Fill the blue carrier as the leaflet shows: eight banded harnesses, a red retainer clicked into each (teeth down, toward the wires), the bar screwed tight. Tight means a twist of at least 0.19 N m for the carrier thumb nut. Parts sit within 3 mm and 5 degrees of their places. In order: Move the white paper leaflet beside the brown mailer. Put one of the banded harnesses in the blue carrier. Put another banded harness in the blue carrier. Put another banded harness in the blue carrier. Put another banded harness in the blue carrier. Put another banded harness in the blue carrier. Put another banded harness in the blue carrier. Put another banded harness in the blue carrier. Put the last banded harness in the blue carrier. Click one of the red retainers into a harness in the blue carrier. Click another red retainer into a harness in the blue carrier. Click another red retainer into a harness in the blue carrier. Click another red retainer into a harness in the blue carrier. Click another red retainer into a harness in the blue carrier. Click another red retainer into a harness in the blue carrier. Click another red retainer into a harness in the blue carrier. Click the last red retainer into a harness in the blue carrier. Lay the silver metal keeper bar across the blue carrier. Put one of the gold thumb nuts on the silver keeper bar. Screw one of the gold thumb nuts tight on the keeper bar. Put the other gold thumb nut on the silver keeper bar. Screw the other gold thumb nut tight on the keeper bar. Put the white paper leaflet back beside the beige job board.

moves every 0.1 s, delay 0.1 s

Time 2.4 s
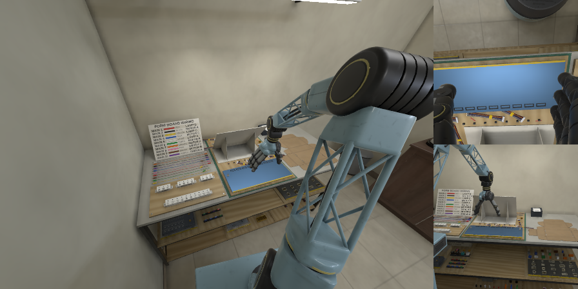C538 R574660409500600500402500482152t500408676i530590678m500590678r470590678e569521316 E489537

hold
B500500497
B500500489
B500500477
B500500465
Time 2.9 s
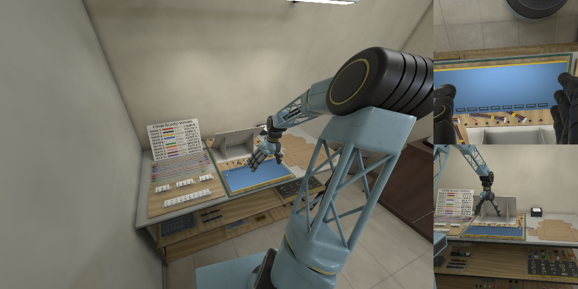C538 R574660409500600500402500482152t500408676i530590678m500590678r470590678e569521316 E489537

R502500500 B500500455
B500500445
B500500437
R501500499 B500500429
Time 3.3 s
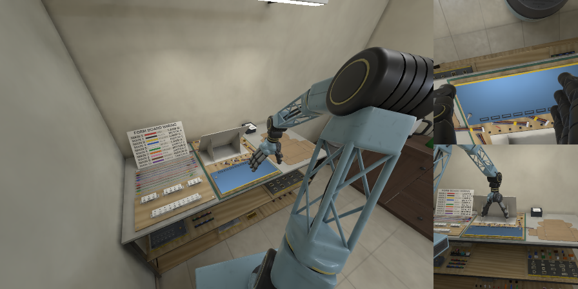C538 R574660409500600500402500482152t500408676i530590678m500590678r470590678e568521316 E489537

B500500424
B500500421
B500500420
B500500420
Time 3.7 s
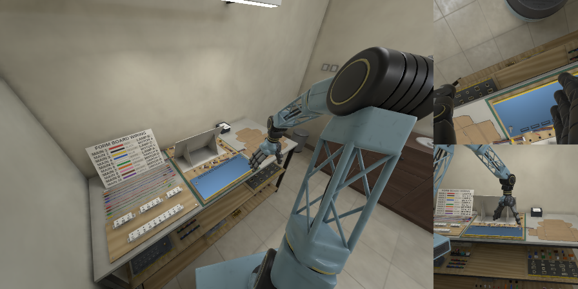C538 R574660408500600500402500482152t500408676i530590678m500590678r470590678e568521316 E489537

B500500422
B500500426
B500500432
B500500439
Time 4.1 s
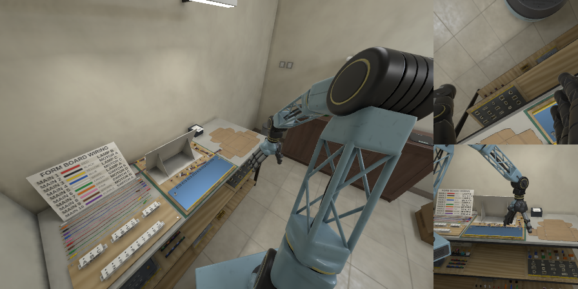C538 R574660408500600500402500482152t500408676i530590678m500590678r470590678e568521316 E489537

B500500448
B500500459
R499500500 B500500470
B500500481
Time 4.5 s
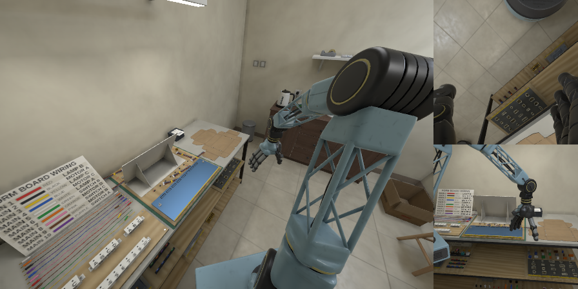C538 R574660408500600500402500482152t500408676i530590678m500590678r470590678e569521316 E489537

R498500500 B502500491
B510500493
B523500486
B538499475
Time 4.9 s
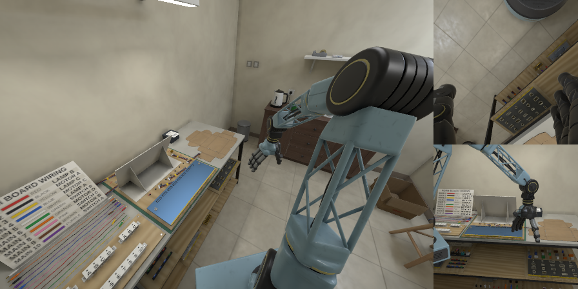C537 R574660409500600500402500482152t500408676i530590678m500590678r470590678e569521315 E489537

R501501502 B550498466
B559498461
R501500501 B564498459
B564498458
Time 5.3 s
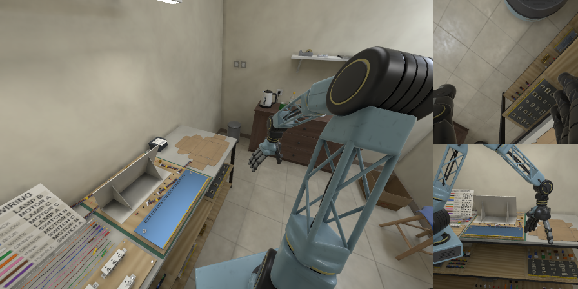C538 R574660408500600500402500482152t500408676i530590678m500590678r470590678e569521313 E489537

B561498459
B553498464
B542499471
B528499481
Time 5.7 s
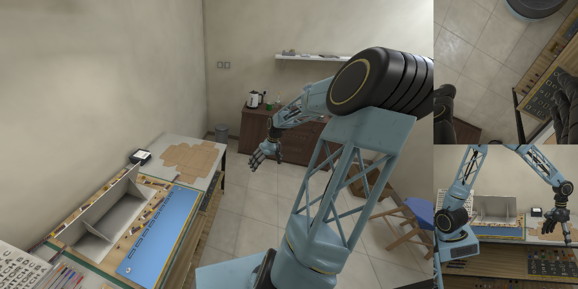C538 R574660408500600499402500482152t500408676i530590678m500590678r470590678e569521313 E489537

R499499498 B514500493
B506500505
B506500518
B511500532
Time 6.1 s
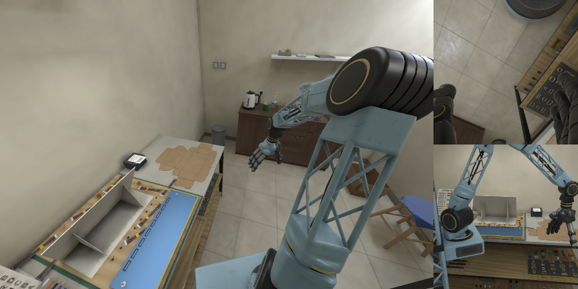C538 R574660409500600500402500482152t500408676i530590678m500590678r470590678e570521316 E489537

R498501502 B516500545
B519501556
R498499500 B522501565
B525502572
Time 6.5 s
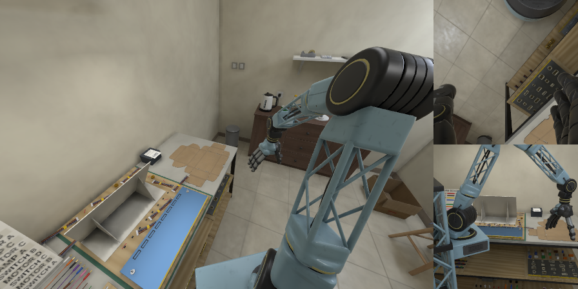C538 R573660409500600500402500482152t500408676i530590678m500590678r470590678e571521314 E489537

R499500500 B527502576
B528502578
B528502576
B527502573
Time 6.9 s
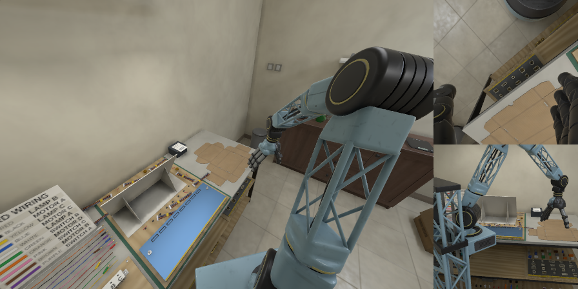C538 R573660409500600500402500482152t500408676i530590678m500590678r470590678e571521314 E489537

B524501566
B521501557
B517501547
B513501536
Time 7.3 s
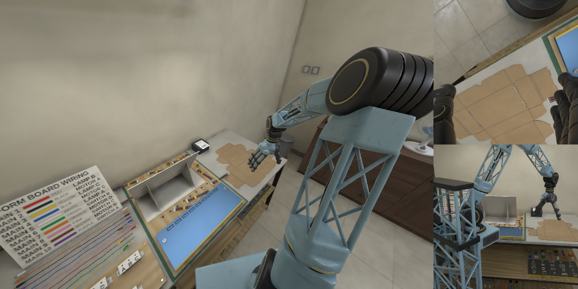C538 R573660409500600500402500482152t500408676i530590678m500590678r470590678e570521314 E489537

R501500499 B508500522
R502499499
R503499499
hold
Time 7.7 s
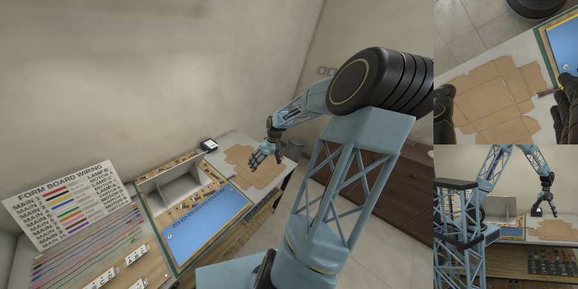C538 R573660408500600500402500482152t500408676i530590678m500590678r470590678e569521316 E489537

R500500500
hold
hold
hold
E512511
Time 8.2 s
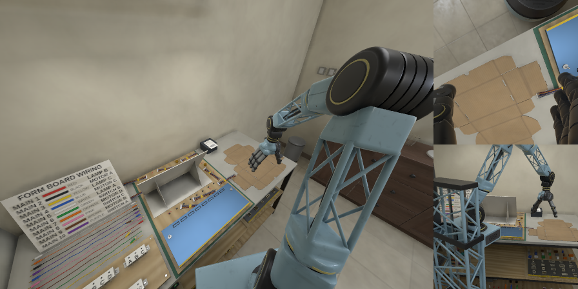C538 R574660409500600500402500482152t500408676i530590678m500590678r470590678e569521316 E489537

E535533
E561556
E572567
E561556
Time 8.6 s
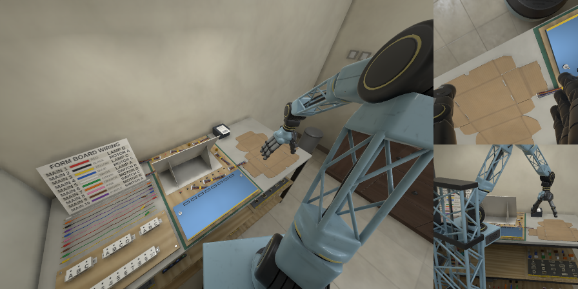C545 R598657397500600500400500496152t500408676i530590678m500590678r470590678e581518306 E497545

hold
hold
hold
hold
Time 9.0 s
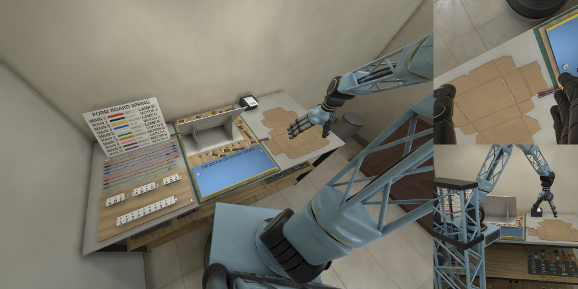C554 R625654379500600500401500513152t500408676i530590678m500590678r470590678e593515292 E507554

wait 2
R500499500500501500500
R500493500500505502500t500503500i500496500m500496500r500496500
R499485500501510504500t500507500i500493500m500493500r500493500
R495473500501514505500t500510500i500491500m500491500r500491500
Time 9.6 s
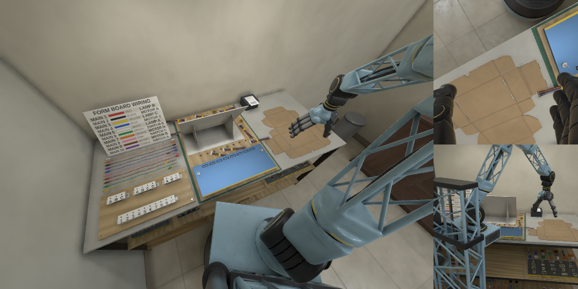C554 R625652379498600500402498517152t500410676i530587679m500587679r470587679e593515291 E507554

R487465501502516505500t500510499i500491499m500491499r500491499
R471466505502517506500t500509499i500490499m500490499r500490499
R457476507502517506500t500507500i500490500m500490500r500490500
R448487509502518506500t500507500i500490500m500490500r500490500
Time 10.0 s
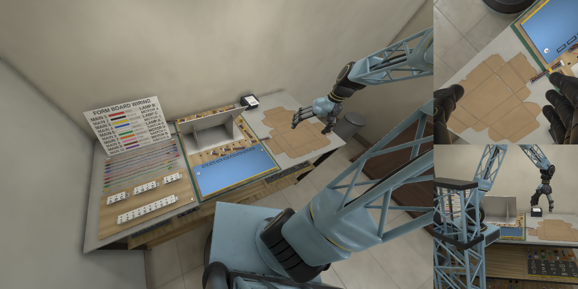C554 R618640380492600504408491539129t500422676i530574678m500574678r470574678e587511286 E507554

R445493509503519506500t500507500i500489500m500489500r500489500
R444495508504519507500t500507500i500489500m500489500r500489500
R444496508505519507500t500508499i500489500m500489500r500489500
R444496508505519506500t500508499i500489500m500489500r500489500
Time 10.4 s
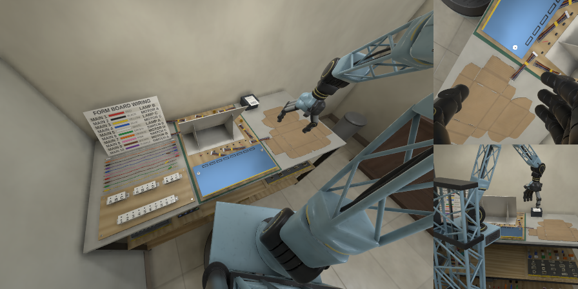C554 R596637384486598511423482561108t500430676i530561678m500561678r470561678e577508283 E507554

R443496508505519505500t500509500i500489500m500489500r500489500
R444496508505518505500t500509500i500489500m500489500r500489500
R444496508506518505500t500510500i500489500m500489500r500489500
R444496508506517504500t500511500i500488500m500488500r500488500
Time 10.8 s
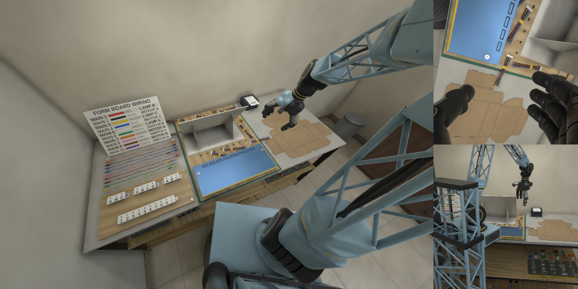C554 R573635388484596522443473577085t500440676i530547678m500547678r470547678e567505278 E507554

R443496507506516504500t500510500i500488500m500488500r500488500
R443496508505515503500t500510500i500495500m500495500r500495500
R443497508504513503500t500511500i500495500m500495500r500495500
R443496509503509502500t500511500
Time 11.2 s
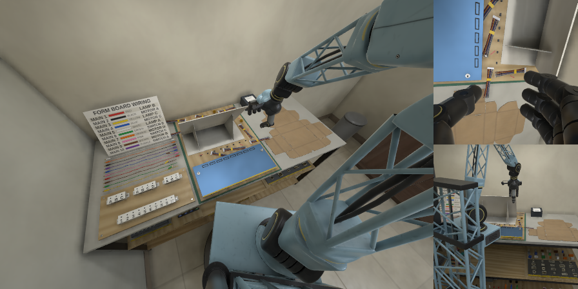C554 R550633392486594532463465586062t500451676i530536678m500536678r470536678e558503274 E507554

R443496509502504501500t500511500
R444495509t500505499i500496499m500496499r500496499
R444496509t500501500i500499500m500499500r500499500
R444496509t500502500
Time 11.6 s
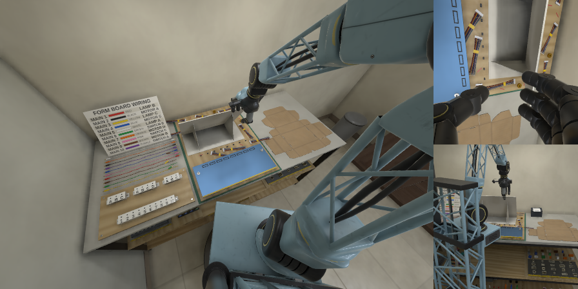C554 R527632395488593535468463587048t500461676i530532678m500532678r470532678e554503275 E507554

R444496509t500505499i500498500m500498500r500498500
R448496509t500512497i500494499m500494499r500494499
R454496508t500502500i500501500m500501500r500501500
R466497506
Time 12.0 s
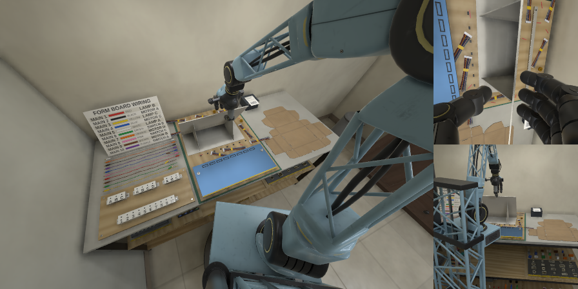C554 R506630399488593535468463587038t500468674i530530677m500530677r470529677e552505283 E507554

R477499503
R489499501
hold
hold
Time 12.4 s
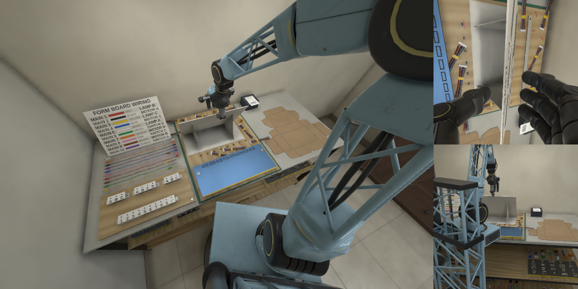C554 R497630401488593535468463587044t500465675i530533678m500533678r470533678e550506287 E507554

hold
hold
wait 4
R499506503t500503500i500497500m500497500r500497500
R498514505t500504500i500496500m500496500r500496500
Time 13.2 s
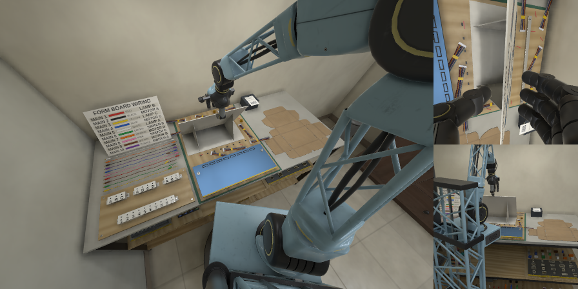C554 R498630401487593535468463587045t500465676i530533678m500533678r470533678e550506287 E507554

R497524509t500504500i500496500m500496500r500496500
R496529511t500504500i500496500m500496500r500496500e502509528
R497526510t500504500i500496500m500496500r500496500
R498520508t500504500i500496500m500496500r500496500
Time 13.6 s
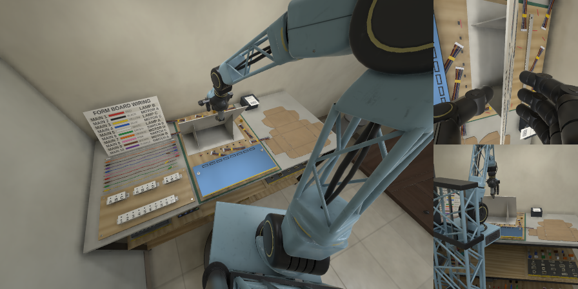C554 R496638404487593535468463587036t500469675i530529678m500529678r470529678e551508295 E507554

R499510503t500504500i500496500m500496500r500496500
R499503501t500504500i500496500m500496500r500496500
Rt500504500i500496500m500496500r500496500
Rt500504500i500496500m500496500r500496500
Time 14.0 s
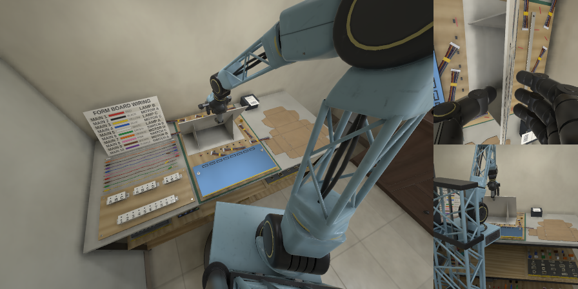C554 R496643406487593535468463587027t500474675i530524678m500524678r470524678e550510300 E507554

Rt500504500i500496500m500496500r500496500
Rt500504500i500496500m500496500r500496500
Rt500504500i500496500m500496500r500496500
Rt500504500i500496500m500496500r500496500
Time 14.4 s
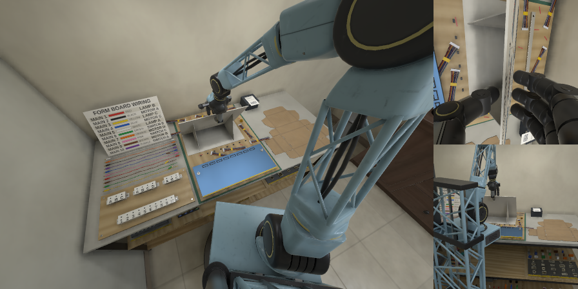C554 R496643406487593535468463587018t500478675i530519678m500519678r470519678e550510300 E507554

Rt500504500i500496500m500496500r500496500
Rt500504500i500496500m500496500r500496500
Rt500504500i500496500m500496500r500496500
Rt500504500i500496500m500496500r500496500
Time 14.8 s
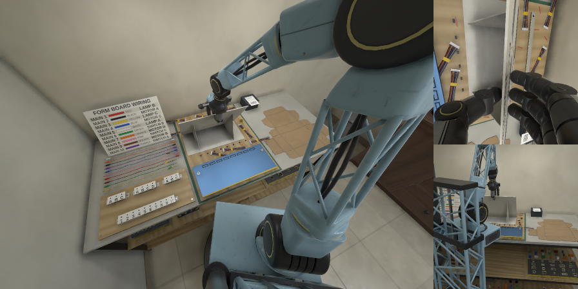C554 R496643406487593535468463587008t500483675i530514678m500514678r470514678e550510300 E507554

Rt500504500i500496500m500496500r500496500
Rt500501500i500496500m500496500r500496500
Rt500499500i500499500m500499500r500499500
Rt500508496i500497498m500497498r500497498
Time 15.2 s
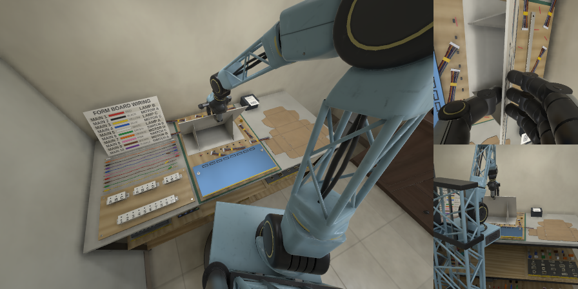C554 R496643406487593535468463587002t500485676i530510678m500510678r470510678e550510300 E507554

Rt500517492i500493496m500493496r500493496
Rt500523489i500489495m500489495r500489495
Rt500521490
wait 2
R498497503499500500500
